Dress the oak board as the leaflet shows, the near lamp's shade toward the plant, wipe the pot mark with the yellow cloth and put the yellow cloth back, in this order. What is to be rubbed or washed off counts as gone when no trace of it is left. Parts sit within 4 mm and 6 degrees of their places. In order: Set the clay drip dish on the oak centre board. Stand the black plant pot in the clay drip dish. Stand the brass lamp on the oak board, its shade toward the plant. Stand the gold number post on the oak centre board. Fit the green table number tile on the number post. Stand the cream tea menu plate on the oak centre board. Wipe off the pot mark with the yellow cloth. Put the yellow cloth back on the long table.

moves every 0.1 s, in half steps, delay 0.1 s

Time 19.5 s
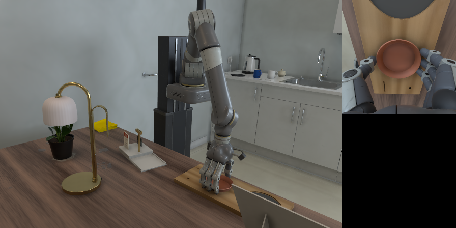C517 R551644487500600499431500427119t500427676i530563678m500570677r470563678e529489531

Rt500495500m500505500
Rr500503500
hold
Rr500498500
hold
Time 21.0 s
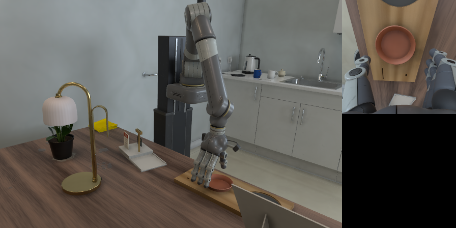C517 R542635491496600503434500425152t500411677i530588678m500587679r470590678e525482536

R391490539513492513500
R389492540513492515500
R389492540514492517500
R389492540512490517500
R387492541512490517500
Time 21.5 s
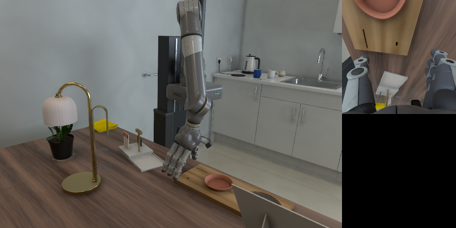C517 R511632502483598513440500420152t500407676i530590678m500590678r470591678e516479541

R389492540512490517500
R389492540512490519500e486500502
R389492540512490519500
R389494540512490519500
R389494540511490520500
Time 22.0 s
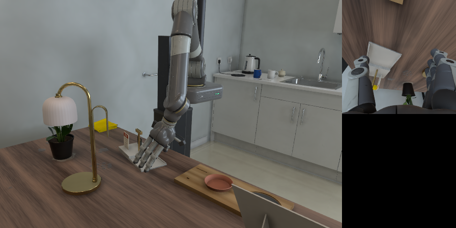C517 R480630513466592521448501415152t500407676i530590678m500590678r470591678e512478542

R389494540511490520500
R389494540511490520500e494514489
R389494540509488522500e496518487
R390494542509488522500
R391494541509490522500
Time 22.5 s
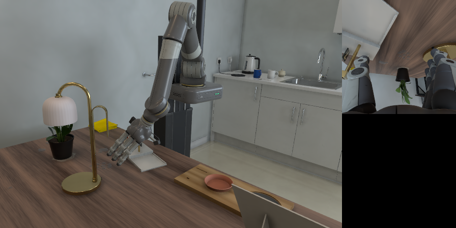C517 R448628525448582525457501410152t500407676i530590678m500590678r470591678e509481540

R389496540509490522500
R388496538507488521500
R389494540507488521500e497542472
R389494540507488523500e494550468
R389496540507488523500
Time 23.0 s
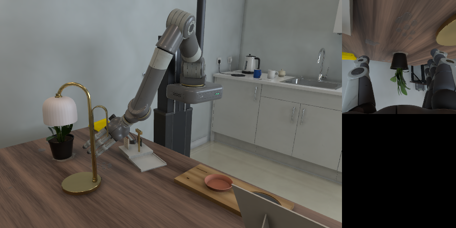C517 R417626537432568526465501406152t500407676i530590678m500590678r470591678e508490534

R391496539505488522500
R396496536505488522500
R405496533504490520500
R428498525503492516500
R453498517501494510500
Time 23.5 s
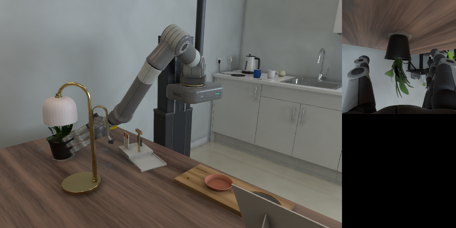C517 R388624547418553522474501403152t500407676i530590678m500590678r470591678e502506527

R477500507
hold
hold
hold
hold
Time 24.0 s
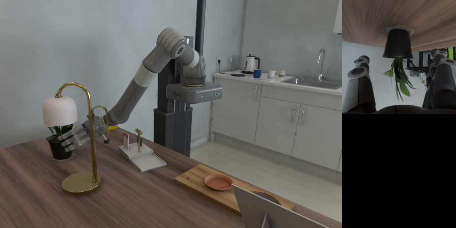C517 R384624548416550521476500403152t500407676i530590678m500590678r470591678e499509527

hold
R486508502t500505500i500495500m500495500r500495500
R470518505
R453528511i500496500m500495500
R443534512t500503500i500496500m500496500r500496500
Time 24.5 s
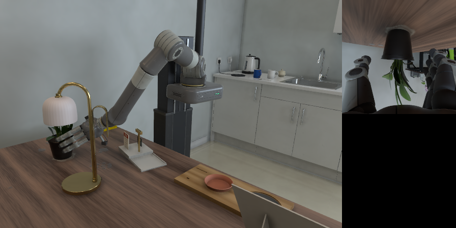C517 R379627549416550521476500403150t500412676i530585678m500585678r470586679e496512527

R439538513t500503500r500496500
R441536513t500507500i500493500m500494500r500493500
R453528511t500510499i500489499m500489499r500489499
R469518508t500510499i500490499m500489499r500490499
R486508502t500508499i500491499m500496499r500491499
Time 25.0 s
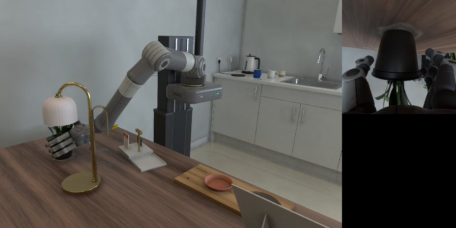C517 R364636553416550521476500403130t500421676i530574678m500574678r470574678e483523530

R496502501t500507500m500496500
Rt500497500i500499500r500499500
Rt500500501i500497501m500493501r500496501
Rt500503499i500491500m500492500r500491500
R500500500501500502500t500513499i500487500m500487500r500487500
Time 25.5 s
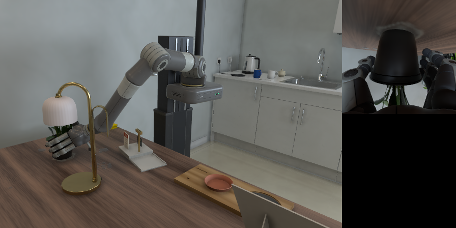C517 R363637553416550521476500403119t500425676i530568678m500567678r470567678e482524530

Rt500513499i500488500m500488500r500488500
Rt500503500i500500501m500499500r500499500
Rt500502501i500501500m500501500r500496500
Rt500508501i500499500m500499500r500494500
Rt500512502i500496500m500496501r500492501
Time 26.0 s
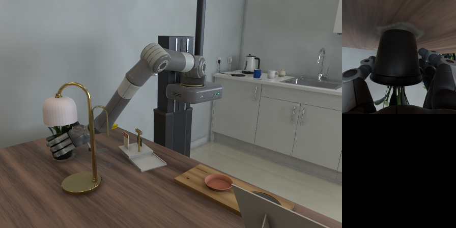C517 R363637553416550521476500403106t500430676i530558678m500559678r470561678e482525530

hold
Rt500515501i500493500m500491500r500486500
Rm500490500
hold
hold
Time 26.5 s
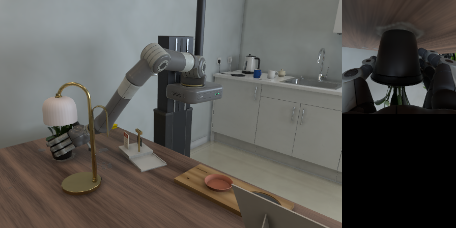C517 R363637553416550521476500403102t500433676i530555678m500558678r470561678e482525530

R500484500
R504470499
R517466494
R534472489
R555478480500500500500
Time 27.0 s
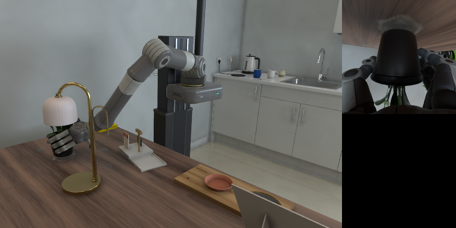C517 R366632552416550521476500403102t500433676i530555678m500558678r470561678e484520530

R572484475
R587488470
R596488465e577478477
R600490464
R600492466
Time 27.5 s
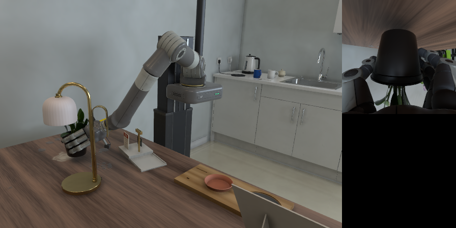C517 R388628544416550520477500403102t500432676i530555678m500558678r470561678e499512525

R598492466
R600492464
R602492463
R600490466
R600492466
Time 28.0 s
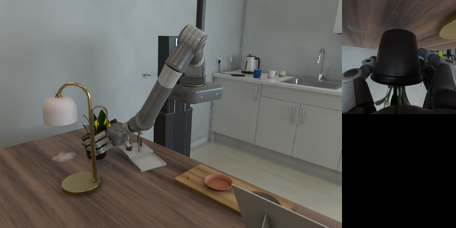C517 R416626534416550520477500403102t500432676i530555678m500558678r470561678e519506523

R600492464500500500500
R599492462
R602492463
R600490466e542480514
R600490466e542482514
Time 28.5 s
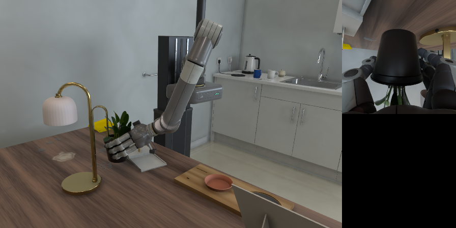C517 R443624524416550520477500403102t500432676i530555678m500558678r470561678e536499526

R600492464e542486512
R600492464502500499500e540490512
R599490462e540492512
R600490464e537494511
R600492464
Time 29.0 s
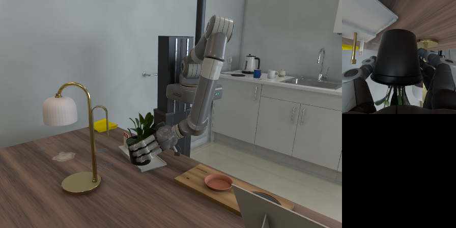C517 R471621514416550520477500403102t500432676i530555678m500558678r470561678e547495530

R600494464
R600494464
R600494466
R598494466
R598496466e537516505
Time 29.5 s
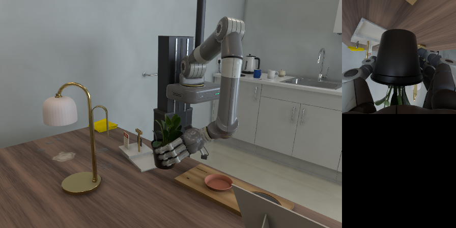C517 R499620505416550520477501403102t500432676i530555678m500558678r470561678e559496532

R600498464e535522503
R600502466500498500500e539528502
R598504466e540534502
R598506466e542540501
R596510465e542546499
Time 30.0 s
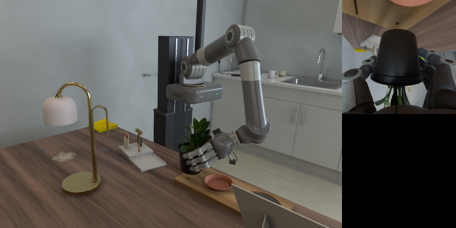C517 R527621495416550520478501403102t500432676i530555678m500558678r470561678e570502534

R593514468e540548500
R581516472e535550499
R567514479e529546499
R547512483
R530508488
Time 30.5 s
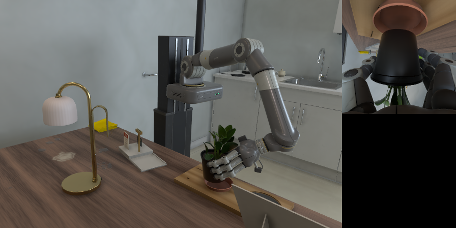C517 R549625487415550520478501403102t500432676i530555678m500558678r470561678e580515534

R515502493
hold
R500498500
hold
hold
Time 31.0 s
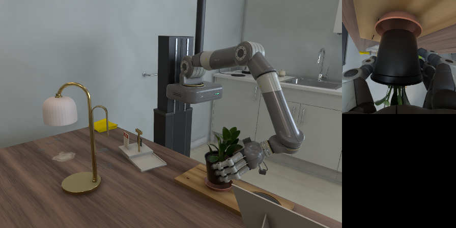C517 R552626486415550519478501402102t500432676i530555678m500558678r470561678e582519534

hold
R503510501
R504524501
R504528501
R503524501
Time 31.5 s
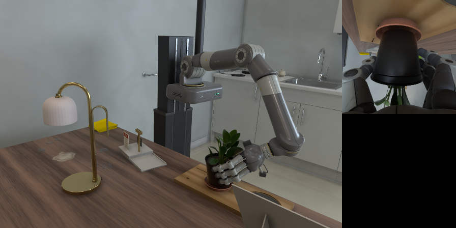C517 R552629486416550520478501402102t500432676i530555678m500558678r470561678e582521533

R500518500
R500514500
R500506500
hold
hold
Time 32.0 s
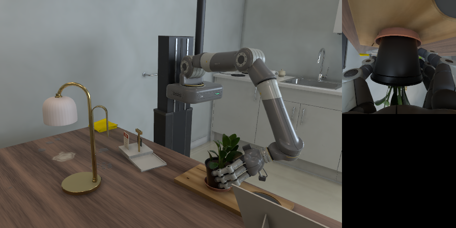C517 R552633486415550519478500402102t500432676i530555678m500558678r470561678e583525533

R500498500
hold
hold
hold
hold
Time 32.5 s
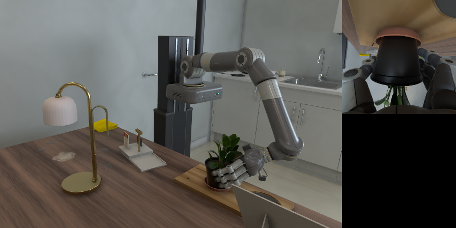C517 R552633486416550519478500402102t500432676i530555678m500558678r470561678e583525533

hold
hold
hold
R500500500t500510501i500496500m500494500r500490500
Rt500503500i500499500m500498500r500497500
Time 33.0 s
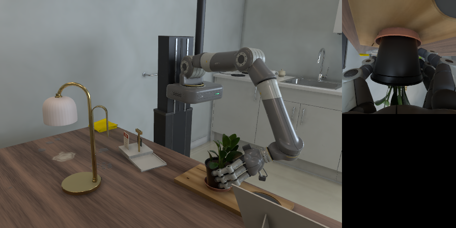C517 R552633486416550519478500402102t500432676i530555678m500558678r470561678e583525533

Rt500499500i500501500m500501500r500501500
Rt500498500i500503500m500502500r500502500
Rt500497500i500504500m500504500r500503500
Rt500496500i500505500m500505500r500504500
Rt500488500i500517500m500514500r500513500
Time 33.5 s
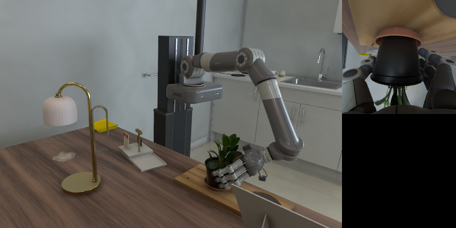C517 R553633486416550519478500402109t500429676i530558678m500561678r470564678e583525533

Rt500484500i500521500m500516500r500514500
Rt500488500i500516500m500515500r500513500
Rt500495500i500512499m500511499r500509500
Rt500498500r500506500
Rt500499500
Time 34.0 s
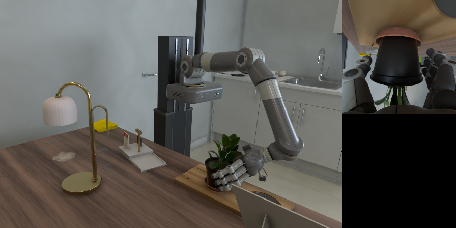C517 R552633486416550519478500402143t500415676i530581678m500581678r470582678e583525533

Rt500499500m500502500
hold
hold
hold
R504498499
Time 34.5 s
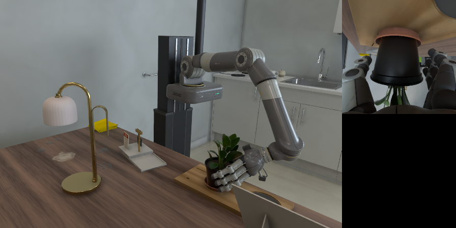C517 R552633486416550519478501402147t500414676i530583678m500584678r470584678e583525533

R520490496
R542478493
R568462484
R586448479
R587432478501498502500
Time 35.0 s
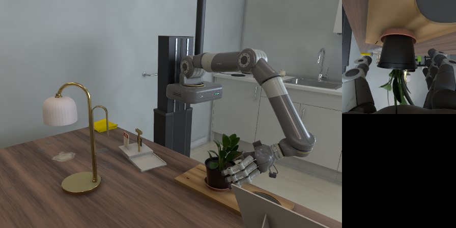C517 R564626484416550519478500402147t500414676i530583678m500584678r470584678e586526535

R575416480500496500500t500505500i500496500m500496500r500496500
R551396482499494498500t500513500i500488500m500488500r500488500
R525382486499492498500i500488500m500488500r500488500
R499378490499492496500t500509500i500488500m500489500r500489500e488406523
R479378492500492494500t500505500i500488500m500488500r500489500e471394522
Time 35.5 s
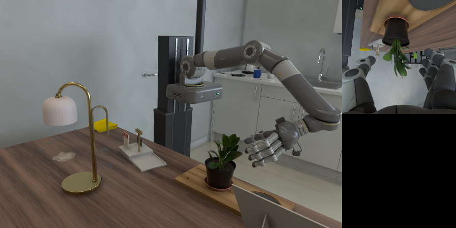C517 R579599479416552514484500401124t500425676i530572678m500572678r470572678e592518542

R455384496499492492500t500505500i500488500m500488500r500488500e462388525
R435396500499494492500t500506500i500488500m500488500r500489500e448388529
R418408506501496489500t500508500i500488500m500488500r500488500
R406420507500496487500t500509500i500488500m500488500r500488500
R396432510500498487500t500510500i500488500m500488500r500488500
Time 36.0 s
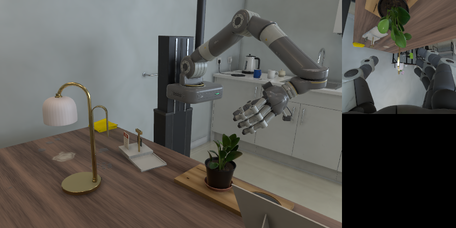C517 R562571478420560508490501400099t500433676i530554678m500555678r470555678e579487550

R390440512501498485500t500510500i500488500m500488500r500488500
R387448513501498485500t500510500i500488500m500488500r500488500
R383452515500498485500t500510500i500488500m500488500r500488500
R381456515499498484500t500510500i500488500m500488500r500488500
R381458515501498483500t500511500i500495500m500495500r500495500
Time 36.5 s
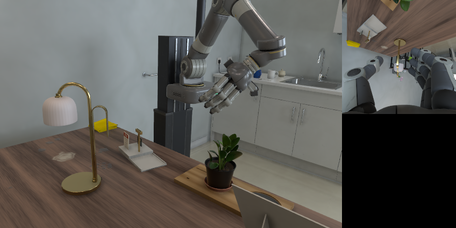C517 R531556482430571506493502400067t500446676i530537678m500537678r470538678e557464561

R381460515501498483500t500512500i500495500m500495500r500494500
R382462513500498481500t500512500m500497500r500496500
R380462513500498481500t500512500m500497500
R378462514498496482500t500502499
R380464513498496482500t500505498i500497499m500496499r500497499
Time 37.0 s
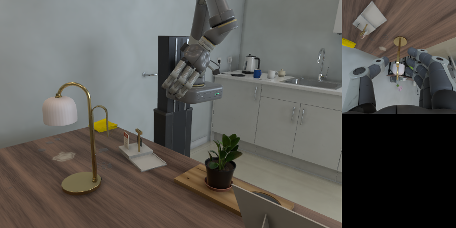C517 R498545486443582505496504400045t500462676i530530678m500530678r470530678e539454573

R380466511500496479500t500502500i500499500m500499500r500499500
R379468510500496479500t500506499i500498499m500498499r500498499
R377468508498498480500t500509498i500497499m500497499r500496499
R376470506498498480500t500501500i500501500m500501500r500501500
R375472504499496477500t500503500i500499500m500499500r500499500
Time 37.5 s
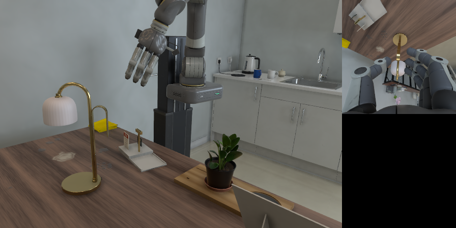C517 R465537488461592503500503400035t500469675i530527677m500527677r470527677e527452577

R375476504499496477500t500499501i500502501m500503501r500503501
R375482503499496477500t500500501m500502501
R377488502498498475500
R379494501496498476500e399556453
R391502501498498480500e399560461
